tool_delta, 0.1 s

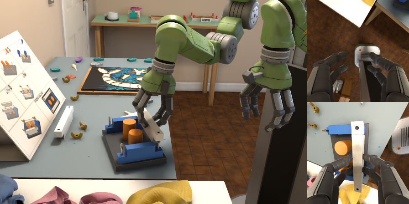R 3 412 801, -20 98 -6, 92 21 33, 17, tips 18 -15 146, 18 18 147, -18 17 146, -18 -16 146. L 280 344 694, 0 100 0, -53 0 85, 51, tips 18 34 147, 18 -34 147, -18 -34 147, -18 34 147. Base. Camera 500, 1 40 91, 100 -3 0

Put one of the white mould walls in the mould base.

R500502507498503499486t500518492i500471485m500475488r500521491 L500500500500500500501t500500500i500500500m500500500r500500500 B500500500
